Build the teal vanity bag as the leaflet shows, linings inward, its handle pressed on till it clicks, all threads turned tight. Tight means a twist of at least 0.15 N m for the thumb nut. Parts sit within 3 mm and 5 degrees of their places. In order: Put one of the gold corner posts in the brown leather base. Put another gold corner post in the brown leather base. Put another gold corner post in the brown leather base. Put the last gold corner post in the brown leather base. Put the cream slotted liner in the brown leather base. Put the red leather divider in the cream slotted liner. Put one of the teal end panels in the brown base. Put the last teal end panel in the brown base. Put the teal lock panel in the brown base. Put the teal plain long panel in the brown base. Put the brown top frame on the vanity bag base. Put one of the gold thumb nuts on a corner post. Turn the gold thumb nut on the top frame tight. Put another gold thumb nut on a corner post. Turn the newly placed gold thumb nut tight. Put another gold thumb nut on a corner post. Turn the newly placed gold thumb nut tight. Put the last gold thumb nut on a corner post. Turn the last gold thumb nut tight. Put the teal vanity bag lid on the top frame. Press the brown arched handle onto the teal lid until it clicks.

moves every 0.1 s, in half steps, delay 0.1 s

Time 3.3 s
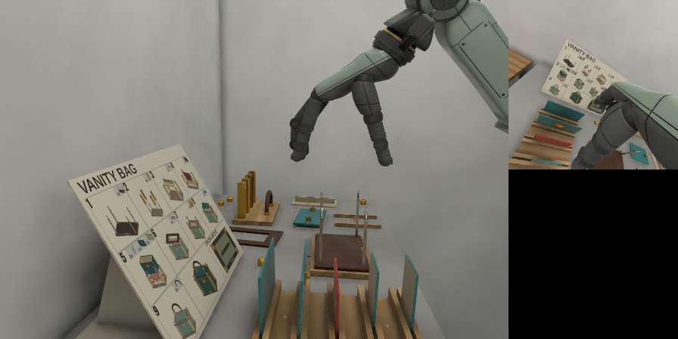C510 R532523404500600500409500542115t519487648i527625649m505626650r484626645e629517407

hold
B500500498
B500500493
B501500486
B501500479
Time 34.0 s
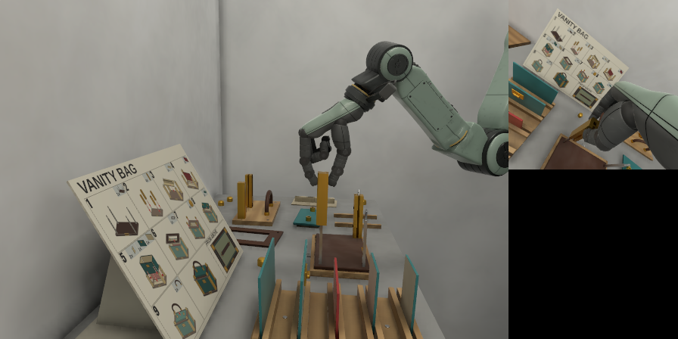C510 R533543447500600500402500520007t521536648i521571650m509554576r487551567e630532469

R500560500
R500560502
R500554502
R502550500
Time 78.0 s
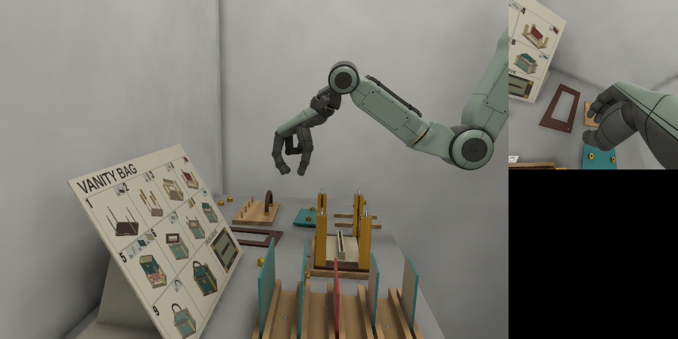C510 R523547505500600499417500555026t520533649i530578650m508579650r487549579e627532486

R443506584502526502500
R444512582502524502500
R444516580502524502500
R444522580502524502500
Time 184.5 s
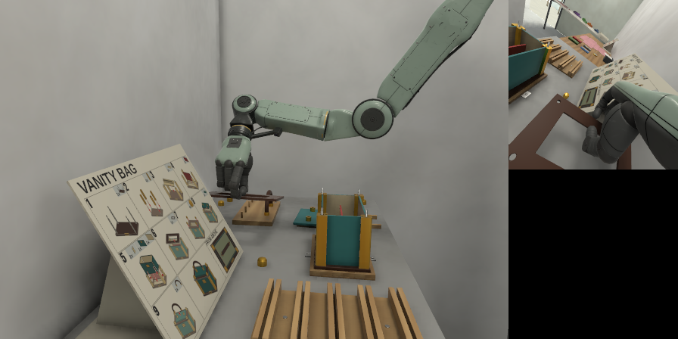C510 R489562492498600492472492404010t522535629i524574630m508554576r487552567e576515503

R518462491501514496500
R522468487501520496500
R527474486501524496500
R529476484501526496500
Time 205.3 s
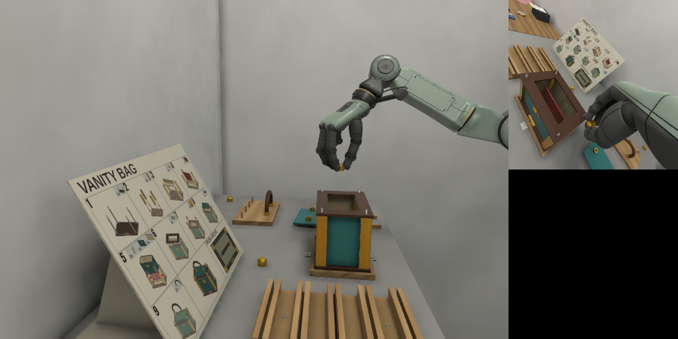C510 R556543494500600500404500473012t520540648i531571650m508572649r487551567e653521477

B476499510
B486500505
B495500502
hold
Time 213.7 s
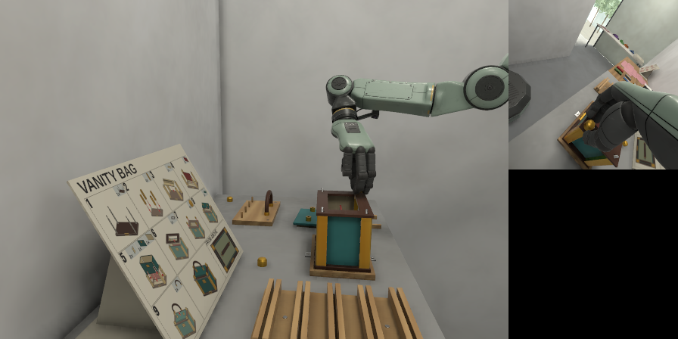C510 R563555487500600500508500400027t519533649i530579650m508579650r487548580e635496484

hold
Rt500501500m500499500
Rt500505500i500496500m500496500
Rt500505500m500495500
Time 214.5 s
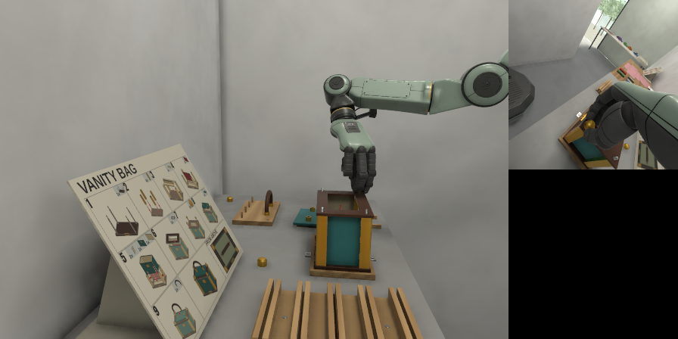C510 R563555487500600500510500401017t519536649i530573650m508572650r487548580e634495484

Ri500501500m500495500
Rm500495500
Rt500502499i500499499m500499499
Rt501508498i500494499m500497498r500500499
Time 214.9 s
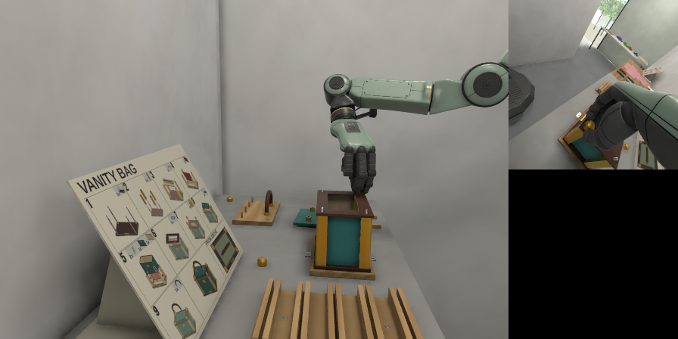C510 R563555487500600500510500401016t519535649i530573650m508568651r487548580e634495484

Rt501510498i500493499m500496498r500500496
R500500500500502500500m500496498
R500500500500522500500t501509498m500495498r500500496
R502500501500550500500t501511497i498494498r500500497
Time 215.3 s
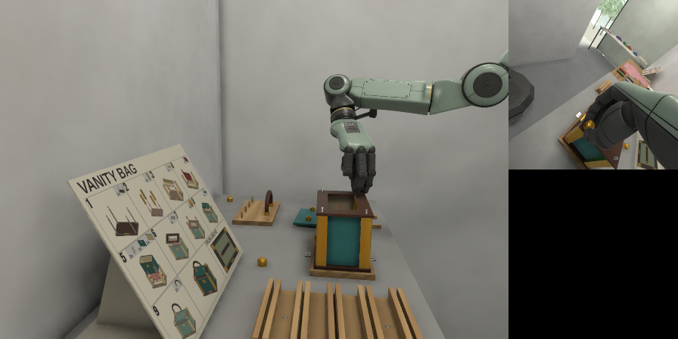C510 R563555487501600500507500400013t519537649i531571650m508568650r487548576e634495484

R502500501499566502500t501513497i498493498m499495498r500500497
R502500501499574502500t502514496i498493497m499494497r500500497
R501500498500580500500t503515496i499492497m499493497r500501497
R501500498500580500500t504516496i498491497r500501497
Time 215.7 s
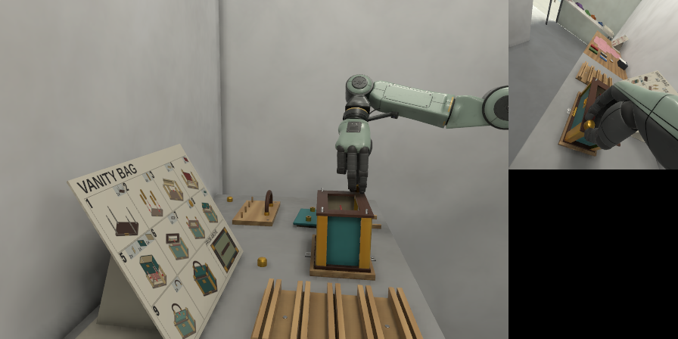C510 R563555487501600500457500410011t517538648i531570650m508567649r487548572e647508482

R501500498500580500500t505516495r500501497
R501500498501578503500
R501500498501576503500r500501498
R499500497500574500500
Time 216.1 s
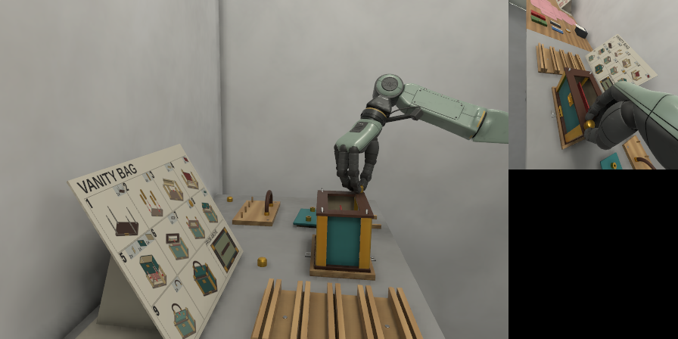C510 R564555487500600500413500451010t518539648i531571650m507566649r487549569e662519475

R499500497500574500500
R499500497502570501500m500495498r500502499
R499500497502568501500
R499500497502568501500
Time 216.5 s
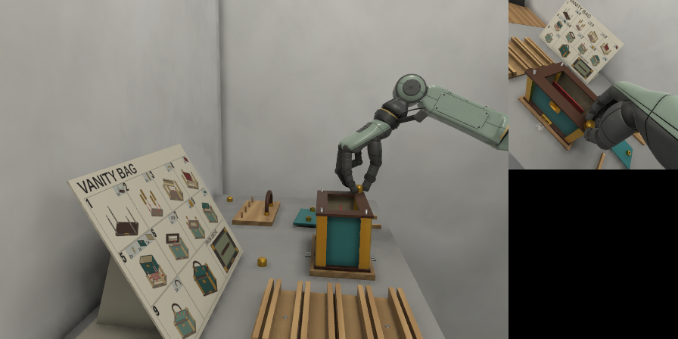C510 R564555487500600499400500504010t518539648i531571650m508566649r487551567e671525467

R499500497503568499500
R497500496503568499500
R497500496501568498500
R497500496501570498500
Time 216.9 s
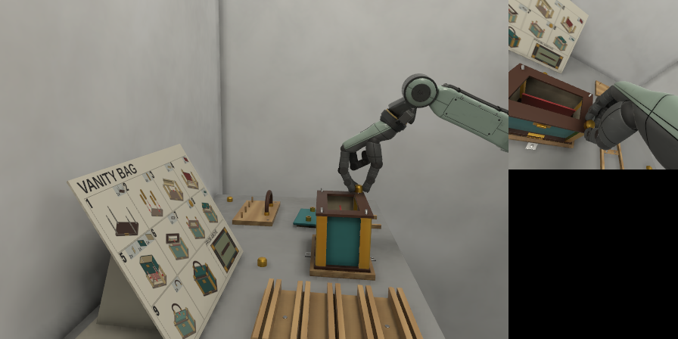C510 R564555487500600499415500553010t518539648i531571650m508566649r487552567e672526461

R497500496503572499500
R497500496503574499500
R497500496501576498500t505515496i498490497
R496498498501580498500
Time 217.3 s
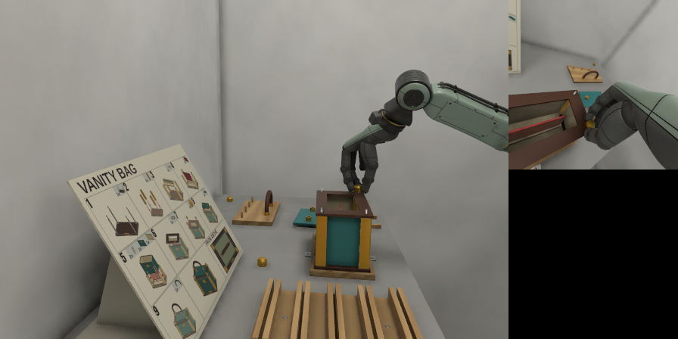C510 R564555487499600499457500590010t518539648i531571650m508566649r487552567e665523457

R495498497501582498500
R496500498501582498500
R496500498501572498500
R496498498501542498500
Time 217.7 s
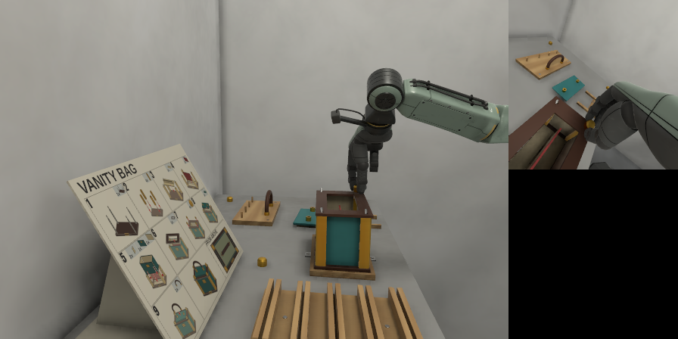C510 R564555487499600500523500597010t518539648i530570650m508566649r487552567e646512455

R497498501499514497500
hold
R498500499t506516495i498490496m500496498
Rt504511497i499493497m500498499
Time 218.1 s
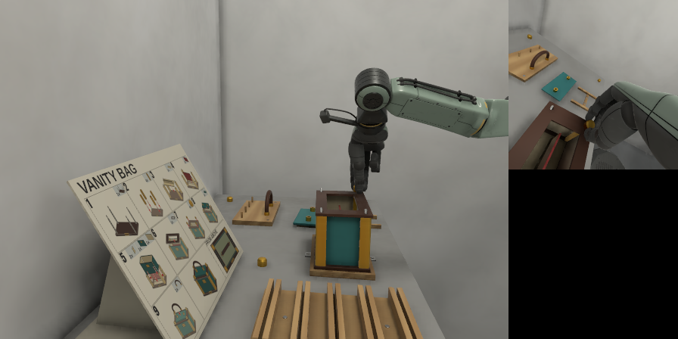C510 R564555487500600500529500596010t518538648i530570650m508566649r487552567e644510455

R496500500500498500500t501503499i500498499m500499499
R496500500500494500500t500499500i500500501m500501500
R497500501500492500500t500499500i500501500
R497500501500492500500t500499500m500501500
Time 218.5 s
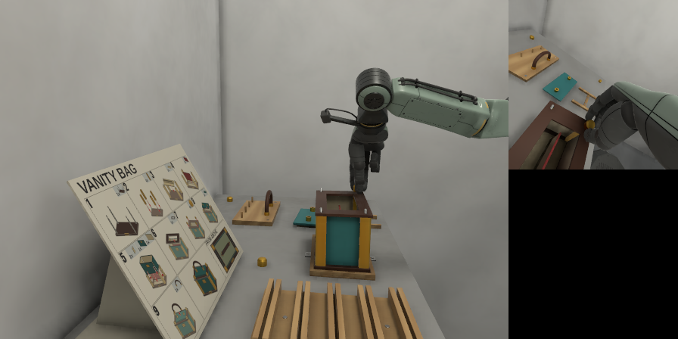C510 R564555487499600500527500596013t518537648i531572651m507567649r487552567e645511455

R498500499501490498500t500499500i499501499m500501500
R498500499501480498500t500497500i499503500m500504500
R497500501500452500500t501493500i499509500m500511500r500498504
R498500499500428500500t501495500i500507500m501513500r500498506
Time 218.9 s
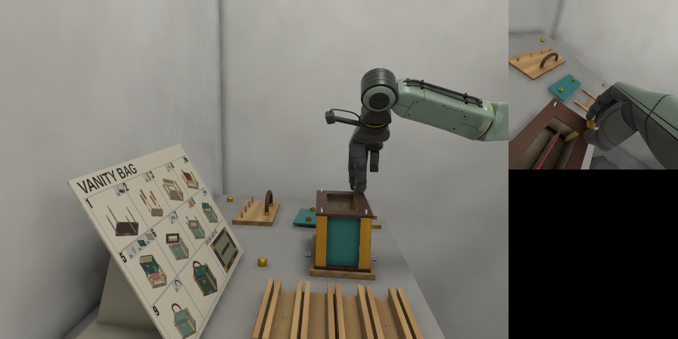C510 R563555487500600500506500600021t518533648i530576650m507572649r487552568e650515455

R501500498500420500500t501498500i501504500m501511500r500499506
R502500501500420500500t501501500m501503500r500499507
R502500501500422500500t501502500m500499500r500499506
R500502500499426502500r500498505
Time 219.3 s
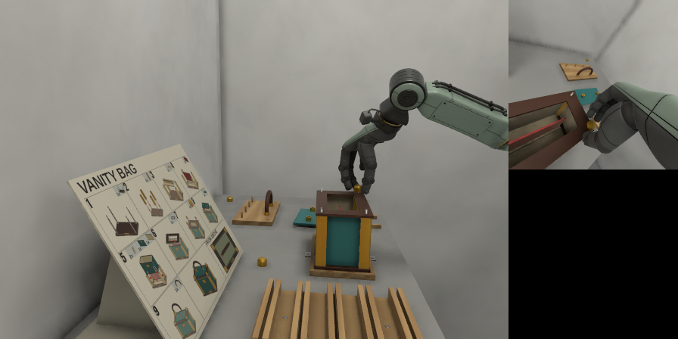C510 R563555487501600500448500585029t519532648i531580650m508581649r487549577e664523457

R500502500499428502500
R502500501500430500500m500499500
R502500501500430500500
R500500500499432502500
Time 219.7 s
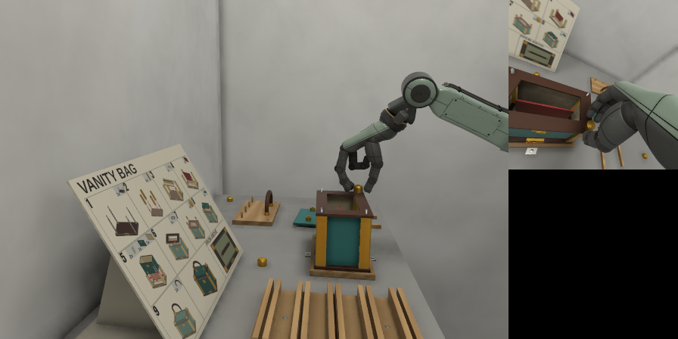C510 R564555487501600501411500546028t520532648i531580650m508579649r487548579e672526461

R499502502497432501500
R499502502498432499500
R499500502498432499500
R500500500498430499500
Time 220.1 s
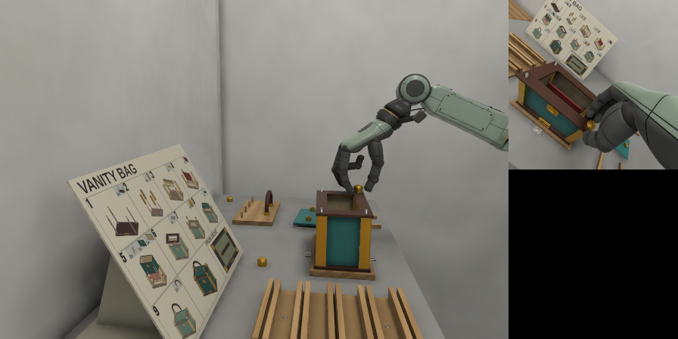C510 R563555487500600500400500495028t520532648i531580650m508579649r487548579e670525467

R500500500498428499500
R499500502498428499500
R499500502498424499500
R500500500498422499500
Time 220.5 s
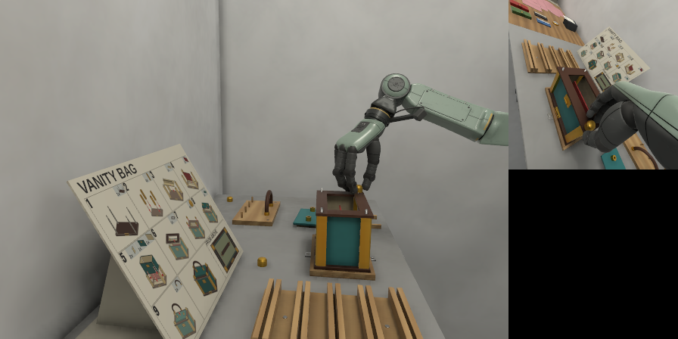C510 R563555487500600501418500442028t520532648i531580650m508579649r487548579e661519475

R502500501498422499500
R500500500498420499500
R500500500499418497500
R500498500501422498500
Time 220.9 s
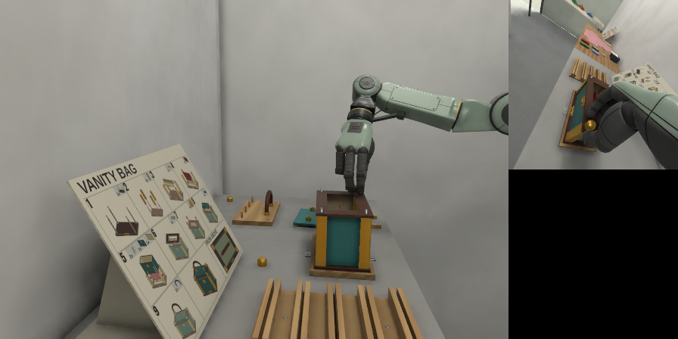C510 R563555487500600500459500409028t520532648i531580650m508579649r487548579e651511481

R500498500500428500500
R501498498500438500500
R501498498501466498500
hold
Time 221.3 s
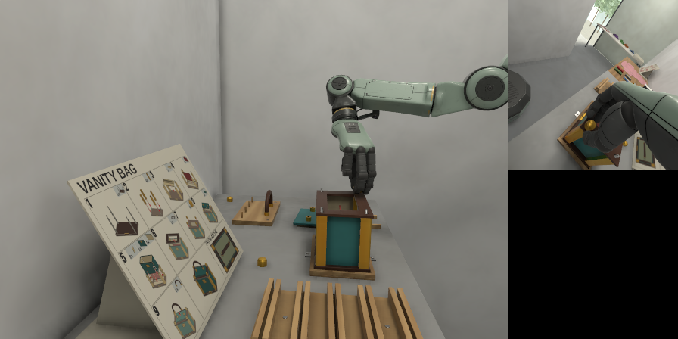C510 R563555487500600500510500400028t520532648i531580650m508579649r487548579e635495484

hold
hold
Rt500502500i500497499m500498500
R500500500t500504500i500494499m500496500
